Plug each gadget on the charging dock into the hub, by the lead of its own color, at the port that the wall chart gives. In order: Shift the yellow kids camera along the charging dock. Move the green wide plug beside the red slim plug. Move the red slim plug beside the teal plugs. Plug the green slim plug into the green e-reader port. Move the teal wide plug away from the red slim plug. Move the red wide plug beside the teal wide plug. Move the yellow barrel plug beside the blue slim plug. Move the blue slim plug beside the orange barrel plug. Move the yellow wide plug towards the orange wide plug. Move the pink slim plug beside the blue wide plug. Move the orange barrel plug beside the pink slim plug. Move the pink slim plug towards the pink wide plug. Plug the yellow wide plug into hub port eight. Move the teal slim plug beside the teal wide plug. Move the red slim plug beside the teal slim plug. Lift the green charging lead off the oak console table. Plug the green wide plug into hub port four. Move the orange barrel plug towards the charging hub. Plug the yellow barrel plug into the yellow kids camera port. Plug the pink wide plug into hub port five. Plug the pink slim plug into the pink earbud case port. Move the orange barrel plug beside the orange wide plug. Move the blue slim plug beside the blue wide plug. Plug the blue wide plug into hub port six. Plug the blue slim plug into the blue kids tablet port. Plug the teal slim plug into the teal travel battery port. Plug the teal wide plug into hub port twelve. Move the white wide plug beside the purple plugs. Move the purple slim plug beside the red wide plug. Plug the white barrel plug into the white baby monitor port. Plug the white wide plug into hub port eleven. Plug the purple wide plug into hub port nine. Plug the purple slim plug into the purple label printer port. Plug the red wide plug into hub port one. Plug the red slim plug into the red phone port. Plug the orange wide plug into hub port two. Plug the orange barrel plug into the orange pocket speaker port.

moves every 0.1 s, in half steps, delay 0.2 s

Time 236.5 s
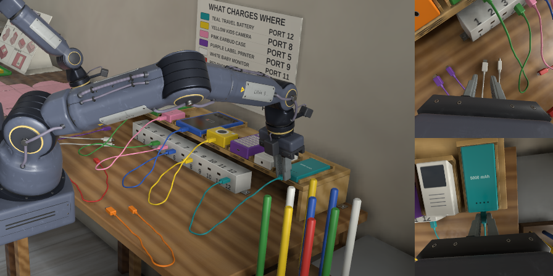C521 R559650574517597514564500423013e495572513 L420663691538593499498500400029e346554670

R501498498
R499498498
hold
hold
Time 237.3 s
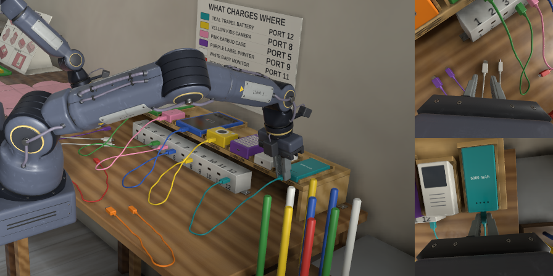C521 R559650574519597516564500423012e494571512 L422665691538593499498500400029e347554670

L519536497
L513530497
L506518500
hold
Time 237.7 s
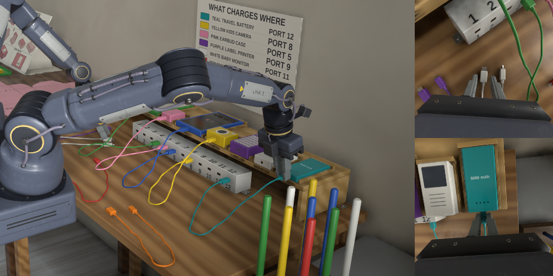C521 R559650574520597516564500423012e494571511 L427674690537593499497500400029e354561675

hold
L498498499500500500471
hold
hold
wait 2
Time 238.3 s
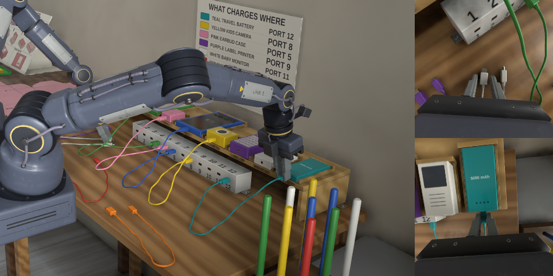C521 R559650574520597516564500423012e494571511 L427676690537593499498500400029e355563676

hold
hold
hold
L495478503500496500500
L487458509500490500500
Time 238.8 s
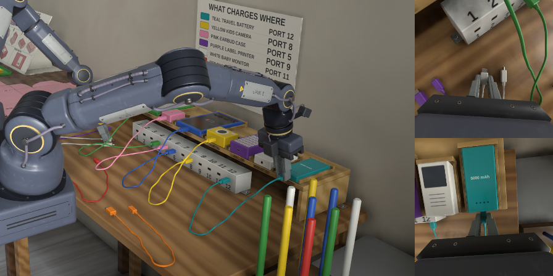C521 R559650574520597516564500423012e494571511 L427676690537593499498500400016e355563676

L473446522500480500500
L461448535500470500500
L444462553500456500500
L431486564500448500500
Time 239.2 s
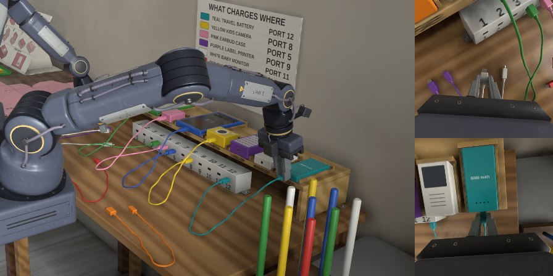C521 R559650574520597516564500423012e494571511 L424668694537593503508500400016e353557673

L426506567500446500500
L434518561500452500500
L451532545502464501500
L473542524502478501500
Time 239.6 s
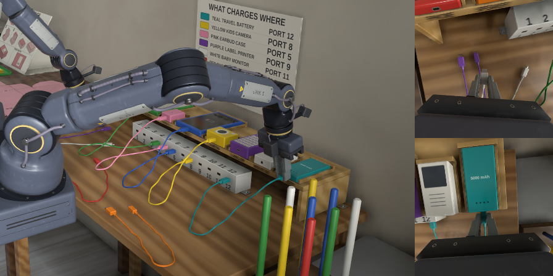C521 R559650574520597516564500423012e494571511 L410666707534593516543499410016e348551668

L487540509
L493532504500496500500
L496518501
L498506499
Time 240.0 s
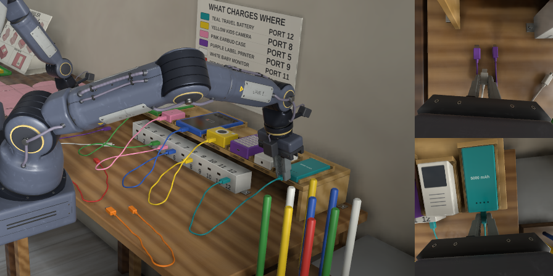C521 R559650574520597516564500423012e494571511 L405674712531593521555500417016e351554671

hold
hold
R500498500500500500512
hold
hold
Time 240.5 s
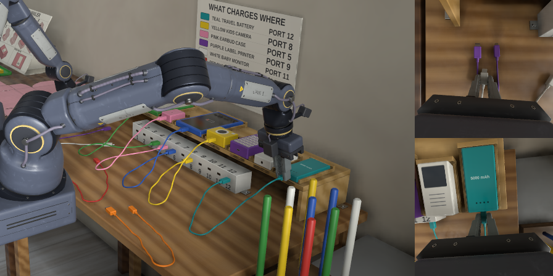C521 R559650574520597516564500423012e494571511 L405675712531593521556500417016e352556672

hold
hold
hold
R495496496500500500506 L498500499500500500512
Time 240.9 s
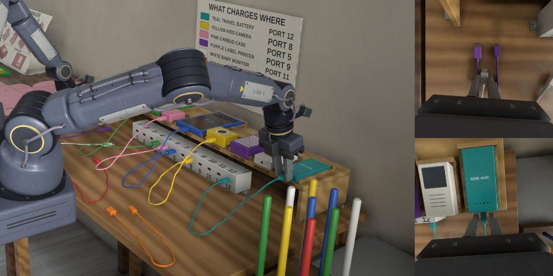C521 R559650574520597516564500423024e494571512 L405675712531593521556500417016e352556672

R491478494e495496488
R487458488501498498500e487482480 L498496499500500500510
R472442472502488499500 L498478499
R457432453502476499500 L500456500
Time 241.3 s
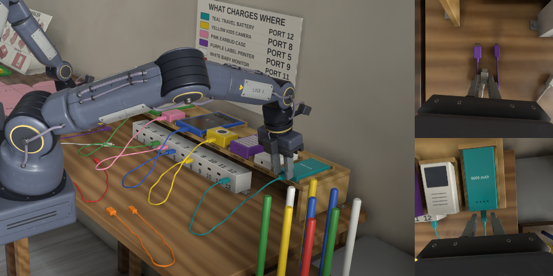C521 R559648574520597516564500423030e494571511 L405675712531593521556500417025e352556672

R445430437503466497500 L501430498
R438430431505462497500 L502416499501498498500
R435428426507458498500 L518410501500494500500
R436432429507458498500e430464431 L536426504500490500500
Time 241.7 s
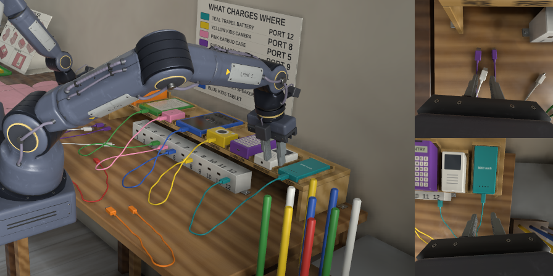C521 R549634564518596522577499437030e485561500 L405665712531593521556500417026e350551668

R440436432505458497500e430470437 L552472506500486500500
R445442437504462499500 L550524507500484500500
R453452450504470501500 L534550505500488500500
R466464464504478501500 L510550501
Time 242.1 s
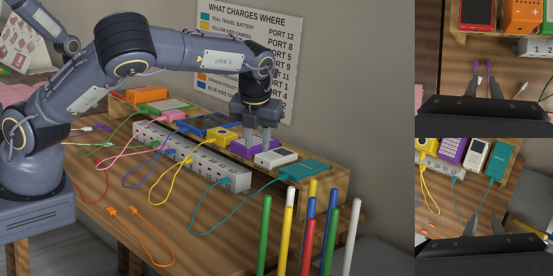C521 R537620549513594530592499462030e470552485 L413655713529593523562500422026e352544662

R479478480502488501500 L496532499
hold
hold
hold
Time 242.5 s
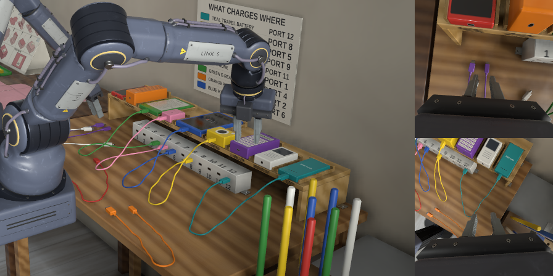C521 R531614543509594533597500474030e461548480 L416663713528593524565500424026e360549666

hold
L512518503
L523538506
L527548507
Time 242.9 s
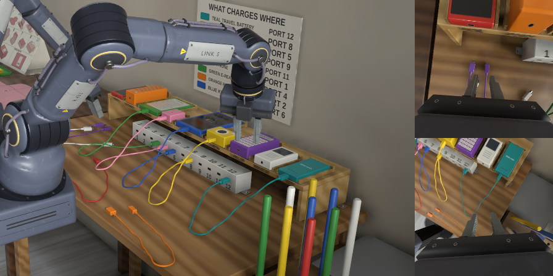C521 R531614543509594533597500474030e461548480 L416663713528593525565500424026e360549666

L523542508500502500500
L516536509
L511532507
L503518505
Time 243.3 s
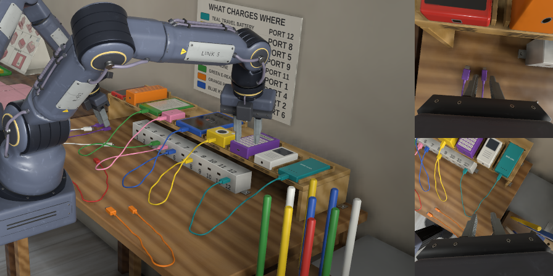C521 R531614543509594533597500474030e461548480 L421673715528593524565500424026e367555670

hold
hold
L498498499501500498474
hold
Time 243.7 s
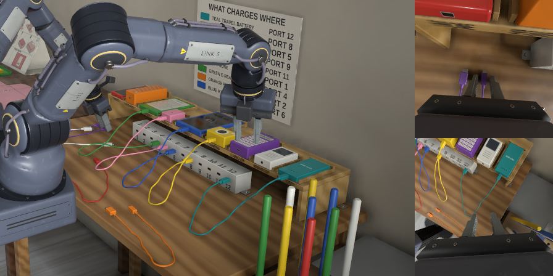C521 R531614543509594533597500474030e461548480 L422676716528593524565500424026e369559672

L498498499500500500500
hold
hold
hold
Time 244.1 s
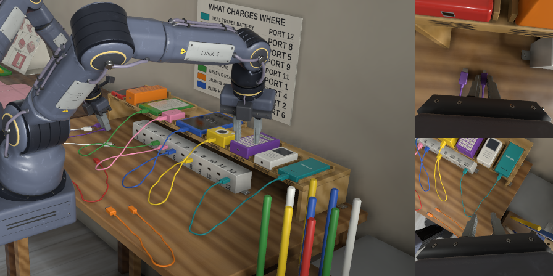C521 R531614543509594533597500474030e461548480 L422676716529593524565500424013e369559672

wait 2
L489478489500504500500
L480458476500510500500
L467440462500518500500
L460438450500524500500
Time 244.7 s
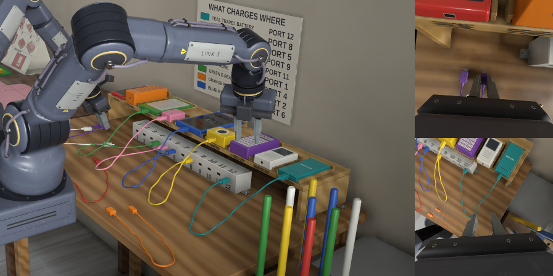C521 R531614543509594533597500474030e461548480 L421673715529593524563500422013e368558671

L452450431500532500500
L448466409500540500500
L445480398498544499500
L443488391498546499500
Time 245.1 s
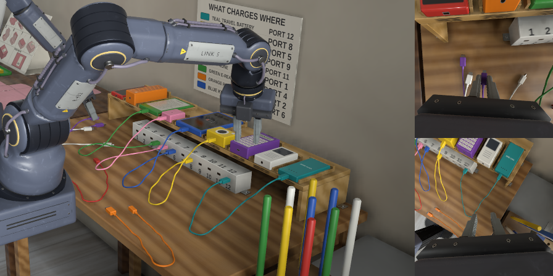C521 R531614543509594533597500474030e461548480 L413662703533593518547501412013e354548665

L443492389498548499500
L444492387500548500500
L450494385500548500500
L465500385498550499500
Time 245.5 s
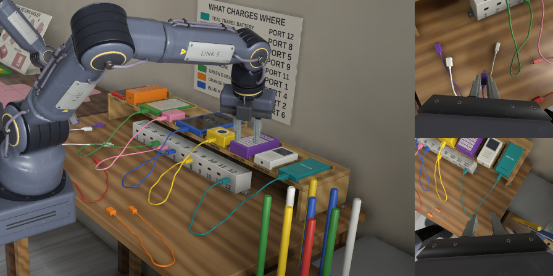C521 R531614543509594533597500474030e461548480 L401659680537593506515500401013e338543658

L497512389498550501500e492508506
L529524392498550501500e537514531
L550536402500544500500e583518545
L552540417500536500500e611516543
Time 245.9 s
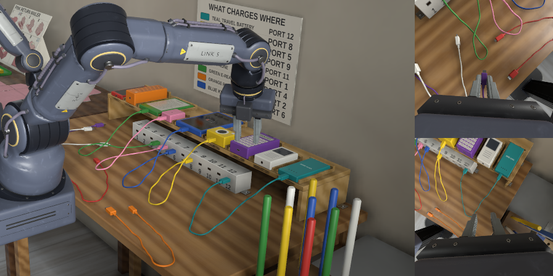C521 R531614543509594533597500474030e461548480 L397660657536593492479500402013e330541654

L547544434500528500500e622516531
L535544454500520500500e622514515
L522542473
L509534488500504500500
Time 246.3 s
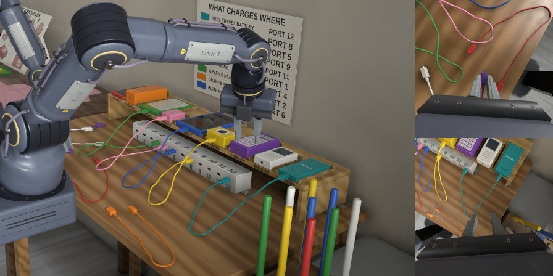C521 R531614543509594533597500474030e461548480 L407669641533593484456500410013e351544662

L503520497
hold
L498498499
hold
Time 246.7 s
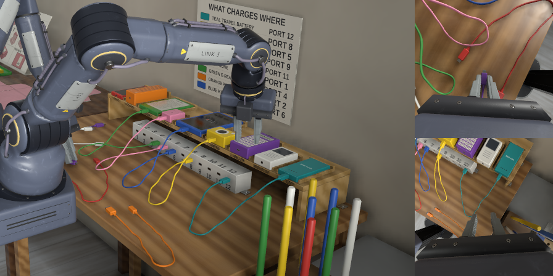C521 R531614543509594533597500474030e461548480 L409675638533593482453500412013e368547662

L498498499501500498512
L498500499
hold
hold
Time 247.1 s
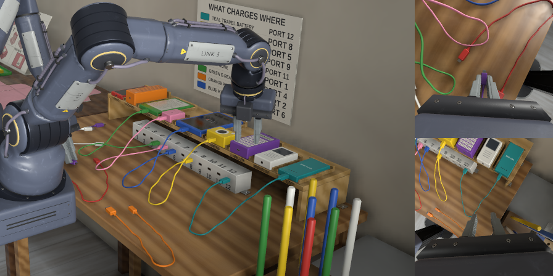C521 R531614543509594533597500474030e461548480 L409675638533593483453500412013e368547662

R495500503500500500493 L498494499500500500505
R483502518500504500500 L498472499
R465506536500510500500 L500446500
R445508558498518499500 L498418501e384468477
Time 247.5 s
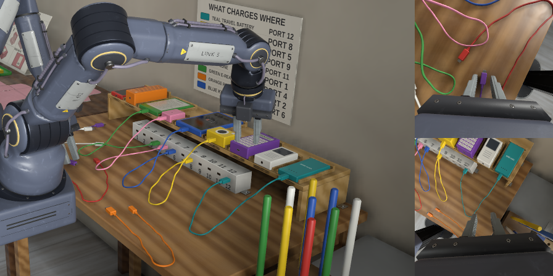C521 R531614543509594533596500474030e461548480 L409674638533593483453500412030e368547662

R435512571498522499500 L496398501e385456450
R427516584500524500500 L494386513498498499500e392450425
R419518592500526500500 L492380531500494500500e405448401
R416518595498526501500 L481398561500486500500e435456405
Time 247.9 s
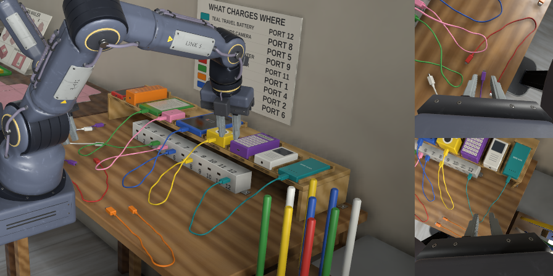C521 R520617556513594531592500461023e457541486 L409656639533593483454500411030e347540656

R418518596498528501500 L473424592498480501500e466470428
R417518598499528502500 L469442614498474501500e485482457
R415518597500528500500 L466448624500472500500
R416518595500528500500e552512566 L464452623500472500500
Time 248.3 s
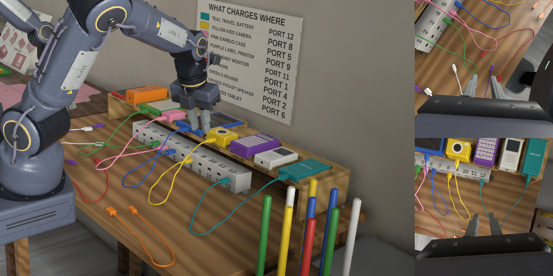C521 R503622577518595526583500444023e457536496 L405637654534593487464500407030e333530638

R414518597499528502500e559520580 L463452622500472500500
R415518599499530502500e556522598 L463452622501472502500
R415518597499530502500e546522614 L465452621501472502500
R415518597499528502500e534524625 L466452617501472502500
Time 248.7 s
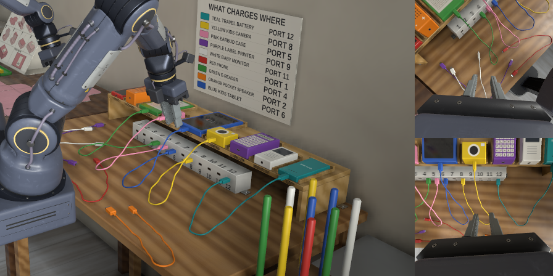C521 R485626597522595521570499429023e467538510 L398627679536593494484499401030e331530635

R415518597501528502500e520526632 L465454613501474502500
R416518595502528501500e502528631 L471462592502480501500
R417518593500528500500e487530633 L479472569500484500500
R417518593499528502500e473532631 L490484537500490500500
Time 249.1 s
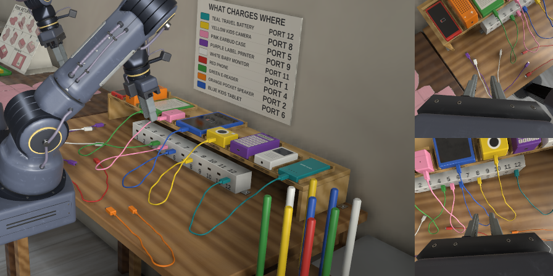C521 R468630618525596515553500415023e475543536 L391617704534594501503500400030e330533642

R416520595501528502500e461536628 L497492512
R416520595501528502500e450540621
R417518593501528502500e440544614
R419522592499526502500e432550606
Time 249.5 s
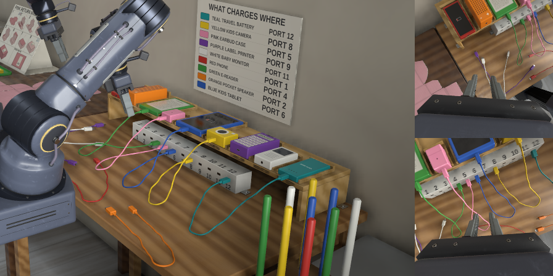C521 R451634638527596509535499406023e470549564 L389615711534594502509499400030e330536646

R424530587500524500500e428556597
R436538574502520501500
R443544563502516501500
R452550553502514501500
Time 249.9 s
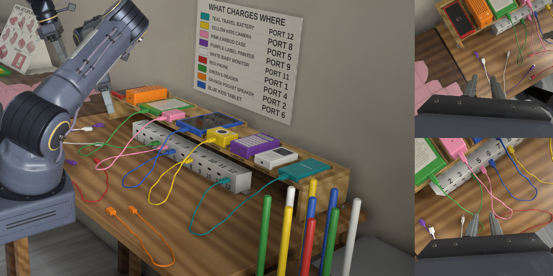C521 R435640658527596503517499401023e456560587 L389614711534594503509500400030e330536645

R457556551501512502500
R457560551501512502500
R457560551502512501500
R461552543502510501500
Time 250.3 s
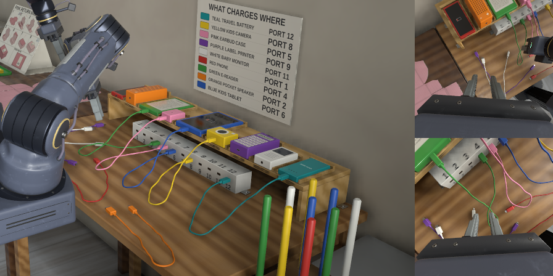C521 R425651670527596500506499400023e443571600 L389614711534594503509500400030e330535645

R470542535502508501500 L499498498
R482524520502506501500
R492510506
hold
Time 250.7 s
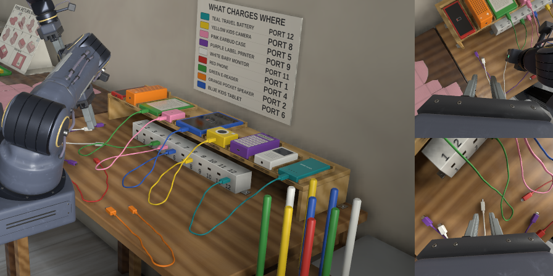C521 R417662679526596498499499400023e429585607 L389614711534594503509500400030e330535645

R502498499
hold
hold
hold
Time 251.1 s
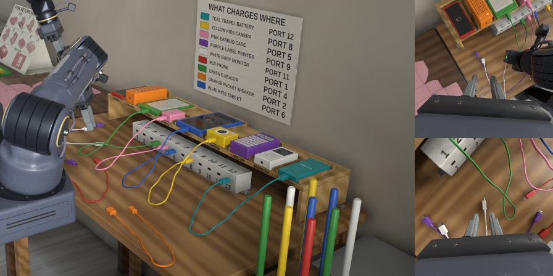C521 R417662679526596499498499400023e428587608 L389614711534594503509500400030e330535645

hold
hold
R502498494 L502496494
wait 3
R509518496
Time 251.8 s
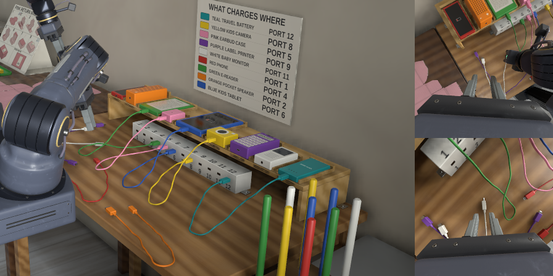C521 R417663679526596499498499400023e428587608 L389614711534594503509500400030e330535645

R520540495e516526502
R524548494
R520544495
R516538496502502501500
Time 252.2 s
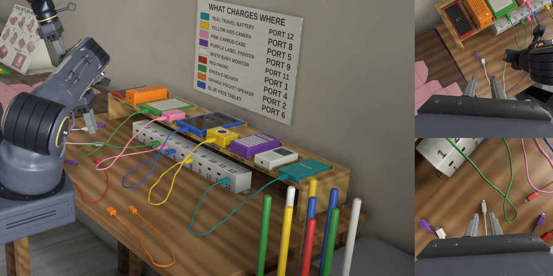C521 R419667679526596499498499400023e430589608 L389614711534594503509500400030e330535645

R511534497
R507520498
hold
hold
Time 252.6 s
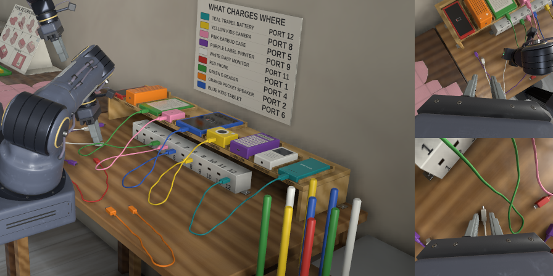C521 R422675678526597499497500400023e432594609 L389614711534594503509500400030e330535645

R499496496500500500477
hold
hold
hold
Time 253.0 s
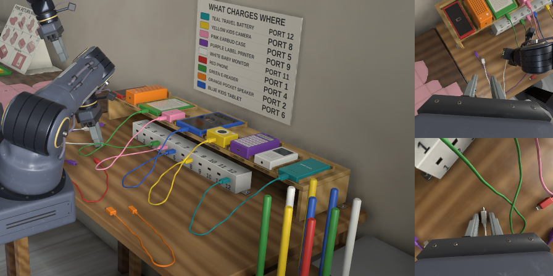C521 R423676678526597499497500400023e432594609 L389614711534594503509500400030e330535645

hold
hold
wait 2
R489476493500502500500
R478452488500504500500 L501502498
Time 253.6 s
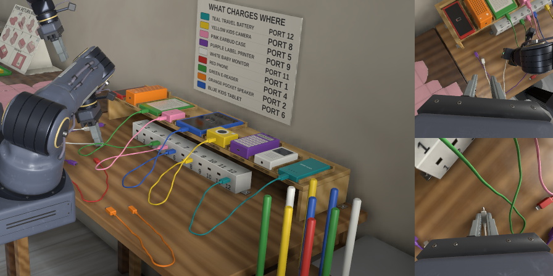C521 R423676678526597499497500400011e432594609 L389614711534594503509500400030e330535645

R469430477500508500500 L505520497501496502500
R469428462500512500500e508446488 L511544497501492502500
R479440434500518500500e531434477 L519566497499488504500
R493458405500522500500e550428468 L523578498499484504500
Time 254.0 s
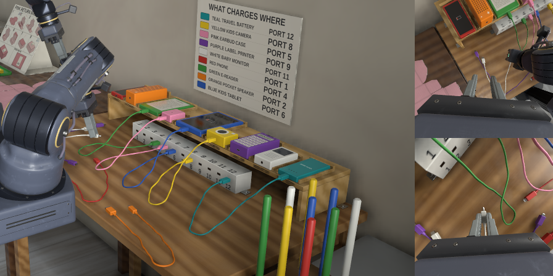C521 R418666675526597498493500400011e432588608 L390617711533594504511500401030e330536646

R501474388500522500500e557428459 L525584499499482504500
R505482381498522501500e551436456 L523586498501484504500
R507486382498522501500e545444456 L523584498501484504500
R508486388498522499500e539450457 L523582498499484504500
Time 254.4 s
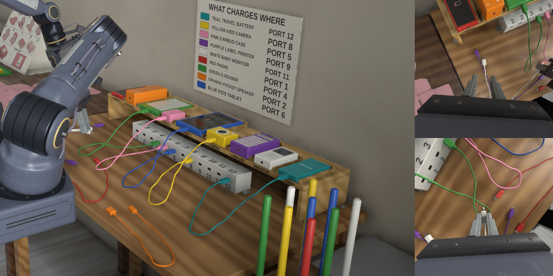C521 R416658656526597495479501402011e441572601 L395634711530595506522499402030e332540653

R505488404498520499500 L523584498499484504500
R503492428498514501500 L523582500501484504500
R503496459499508502500 L521572499501486504500
R500498484 L515554498499490504500
